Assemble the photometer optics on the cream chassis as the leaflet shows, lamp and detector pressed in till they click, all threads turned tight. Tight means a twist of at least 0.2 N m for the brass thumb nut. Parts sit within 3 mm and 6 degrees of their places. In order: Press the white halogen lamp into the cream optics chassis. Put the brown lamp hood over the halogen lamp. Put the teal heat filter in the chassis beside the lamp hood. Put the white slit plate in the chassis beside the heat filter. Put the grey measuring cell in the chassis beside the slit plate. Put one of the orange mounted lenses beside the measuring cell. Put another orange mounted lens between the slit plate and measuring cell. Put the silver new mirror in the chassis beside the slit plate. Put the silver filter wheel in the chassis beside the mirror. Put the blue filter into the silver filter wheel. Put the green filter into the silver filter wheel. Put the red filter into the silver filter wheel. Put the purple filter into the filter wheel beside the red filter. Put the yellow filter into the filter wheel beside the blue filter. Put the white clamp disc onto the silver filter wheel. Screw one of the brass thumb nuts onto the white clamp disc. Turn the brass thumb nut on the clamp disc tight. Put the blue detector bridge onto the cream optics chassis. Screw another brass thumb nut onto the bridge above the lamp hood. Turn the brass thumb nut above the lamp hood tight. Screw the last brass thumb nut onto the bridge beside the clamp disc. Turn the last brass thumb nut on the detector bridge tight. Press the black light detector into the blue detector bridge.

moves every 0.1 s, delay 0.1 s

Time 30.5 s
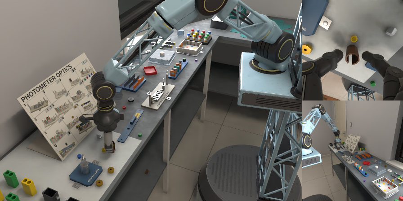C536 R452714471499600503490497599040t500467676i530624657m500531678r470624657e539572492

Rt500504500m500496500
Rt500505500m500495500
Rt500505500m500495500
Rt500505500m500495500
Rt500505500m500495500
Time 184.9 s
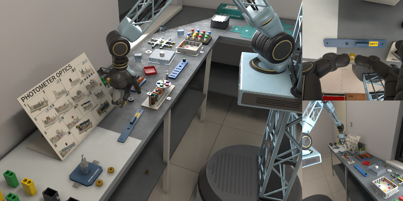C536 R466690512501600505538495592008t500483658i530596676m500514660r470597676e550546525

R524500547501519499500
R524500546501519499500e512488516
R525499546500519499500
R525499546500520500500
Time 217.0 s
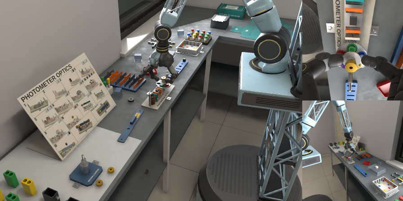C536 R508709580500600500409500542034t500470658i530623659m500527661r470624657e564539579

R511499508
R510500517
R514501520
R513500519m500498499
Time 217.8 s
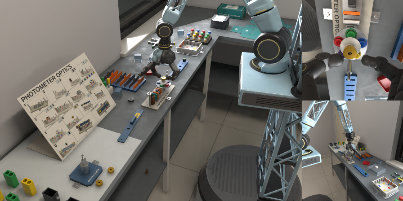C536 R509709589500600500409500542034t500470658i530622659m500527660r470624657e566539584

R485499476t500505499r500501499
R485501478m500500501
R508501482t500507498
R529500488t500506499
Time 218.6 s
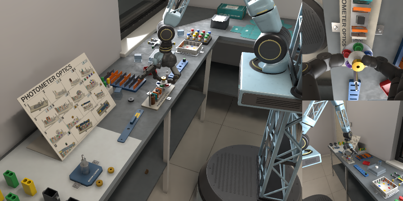C536 R512709582500600501409500542033t500472658i530622659m500529661r470625657e566537578

R492500518m500496498e499505516
R472500512m500496498
R477501497m500499500
R490500483
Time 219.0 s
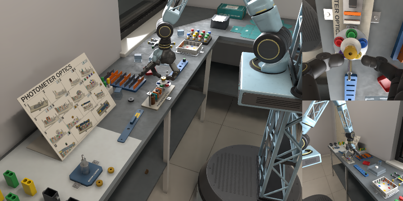C536 R509709589500600500409500542032t500471658i530622659m500527660r470625657e566539584

R485500476
R484500478t500506498
R507500482t500507498
R528499488
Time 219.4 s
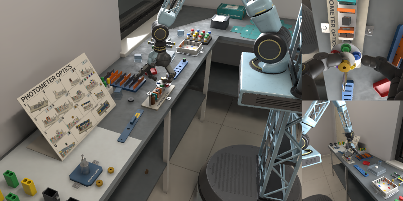C536 R504709581500600501409500542035t500468659i530622659m500527660r470625657e563540580

R524499503t500501500
R510500517t500499500
R511501523
R512500521m500498499
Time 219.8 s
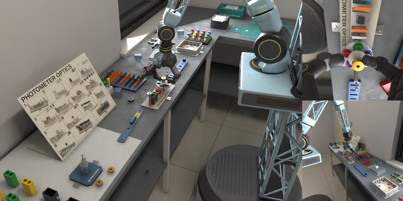C536 R512709581500600501409499542034t500472658i530622659m500529661r470625657e566537579

R492500518m500496498
R472501512m500496498
R477501497m500499500
R490499483
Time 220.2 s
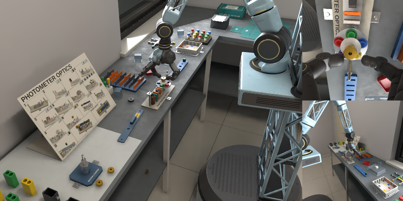C536 R509709589500600500409500542033t500471658i530622659m500527660r470625657e566539584

R485499476
R485501478t500506498
R508501483t500507498
R529500489
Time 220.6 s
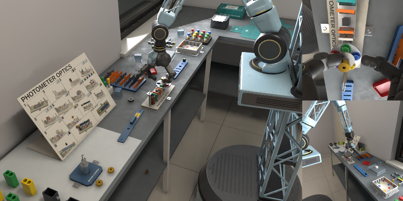C536 R504709581500600500409500542035t500468658i530622659m500527660r470625657e563540579

R523499503t500501500
R509499517e509499513
R511501522
R513500521t500499500
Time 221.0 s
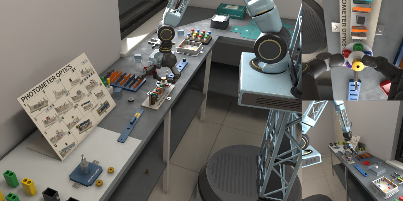C536 R512709582500600501409500542033t500472658i530622659m500529661r470625657e566537579

R492500518
R472500512m500496498
R477501497m500499499
R490499483
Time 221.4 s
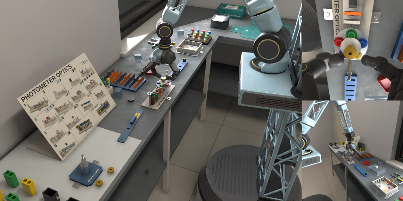C536 R511709589500600500409500542033t500471658i530622659m500527660r470625657e566539584

R485499476
R485501478t500506499
R507501482t500507498
R528500488
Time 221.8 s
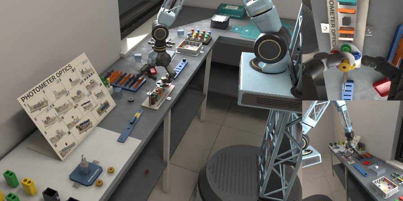C536 R504709581500600501409500542035t500468659i530622659m500527660r470625657e563540580

R524499503t500501500
R510499518t500499500
R511501523
R512500521m500498500
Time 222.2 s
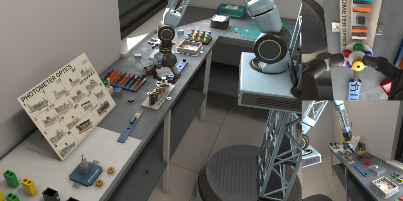C536 R512709580500600501409499542033t500472658i530622659m500529660r470625657e566537579

R491500518m500496500
R472500512m500496499
R477501497m500499500
R490499483
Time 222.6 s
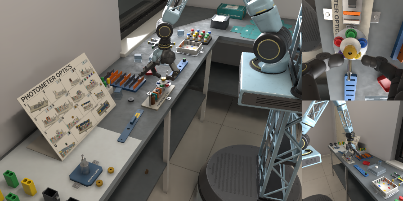C536 R509709589500600500409500542033t500470658i530622659m500527660r470625657e566539583

R485500476t500504500e492502490
R482501479t500506499
R497500487t500507498
R512499492t500506498
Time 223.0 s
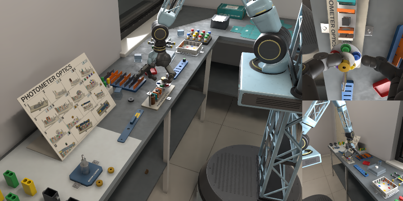C536 R504709582500600501409500542036t500468659i530622659m500527660r470625657e563540580

R513499495t500502499
Rt500499500
hold
hold
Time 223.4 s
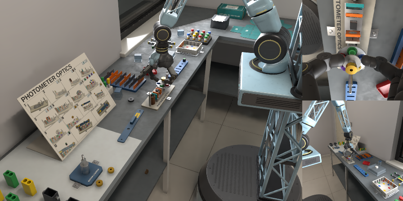C536 R508709579500600501409500542031t500472657i530622659m500527660r470625657e564539578

R506500498
R511500497
R511500505
R509500516
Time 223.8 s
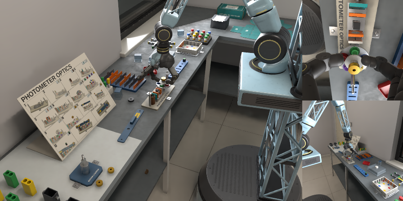C536 R510709579500600501409500542033t500471658i530622659m500527660r470625657e565538578

R513500521
R516500519
R497500518m500497499
R474500515m500496498
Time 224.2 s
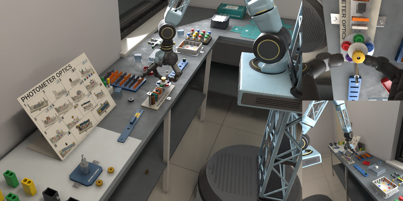C536 R514709586500600500409500542036t500471658i530622659m500530661r470625657e568537581

R474501500m500498499
R489500484
R487499476m500500501
R482501477t500506499
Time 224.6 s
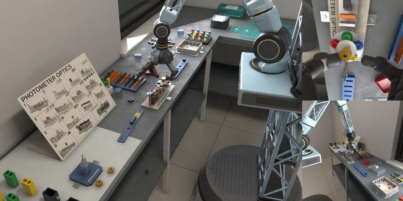C536 R508709587500600500409500542037t500466659i530623659m500527660r470625657e565539583

R502501481t500507498
R527500486t500507498
R527498500t500502499m500500499
R511499515t500499500
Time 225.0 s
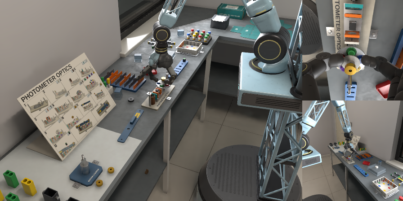C536 R509709579500600501409500542032t500472658i530623659m500527661r470625657e565538577

R509501522
R515501521
R499500516m500496499e502503514
R477500512m500495499
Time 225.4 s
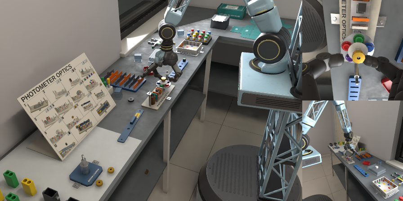C536 R515709586500600501409500542036t500471658i530623659m500530661r470625657e568537581

R476500503m500498500
R489500492
R493499485m500501500
R489501484t500504499
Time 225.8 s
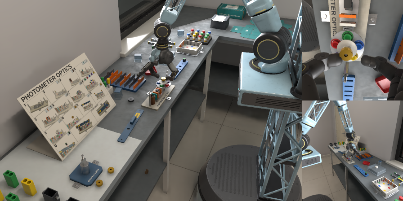C536 R509709588501600500409501542035t500468658i530623659m500526660r470625657e566539583

R486500487t500505499
R488500489t500507499
R505500489
R523500489t500506498
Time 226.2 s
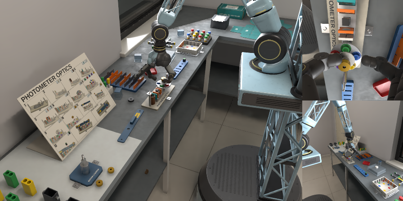C536 R504709582500600501409500542035t500468659i530623659m500527660r470625657e563540580

R523499497t500502499
R511500507t500499500
R505501514
R507500514t500498500
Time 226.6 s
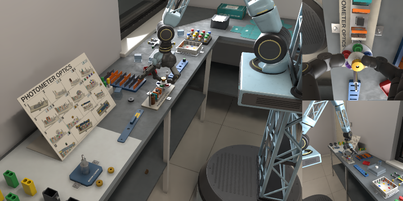C536 R511709580500600501409499542031t500473657i530623659m500527660r470625657e566538579

R512499513m500498500
R511500511t500499500
R495500512m500495499
R477500511
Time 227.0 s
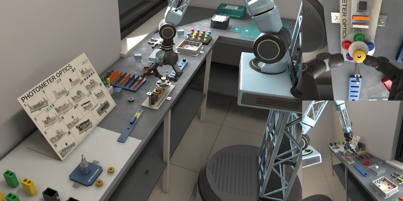C536 R514709585500600500409500542036t500471658i530623659m500531661r470625657e568537581

R477501503
R489500493m500500499
R493499486m500501500
R490501484t500504499
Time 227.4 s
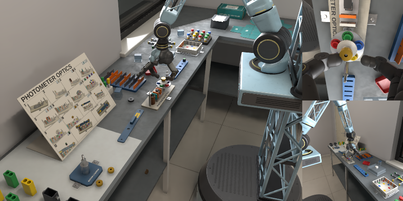C536 R509709588501600500409500542035t500467658i530623659m500526660r470625657e566539583

R486501487t500506499
R488500489
R505500489t500507498
R523500489t500506498
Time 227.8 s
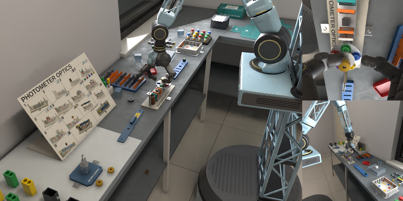C536 R504709582500600501409500542035t500469659i530623659m500527660r470625657e563540580

R523499497t500501499
R511499508t500499500
R505501514t500498501
R507501514
